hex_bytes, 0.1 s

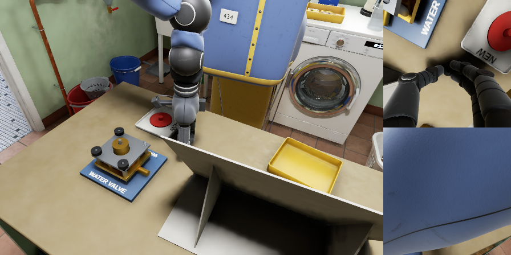R -4 529 535, 0 100 1, 5 -1 100, 13, tips 0 -19 176, 15 15 177, -15 19 178. Camera 552, 2 66 75, 100 -3 0

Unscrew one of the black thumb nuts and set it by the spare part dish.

800800800800800800FFF8007DF81380080980C80082B811
